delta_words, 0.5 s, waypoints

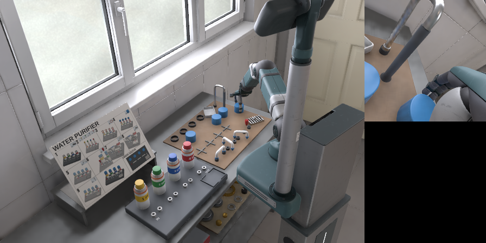R 265 1124 1743, 0 100 0, -9 0 100, 70, tips 16 4 124, 21 89 125, 4 89 126. Base. Camera 1166, -4 57 82, 100 6 0

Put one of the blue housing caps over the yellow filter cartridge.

R right 0 tipaway 0 close 19t500510500i500490500m500490500 B500500500
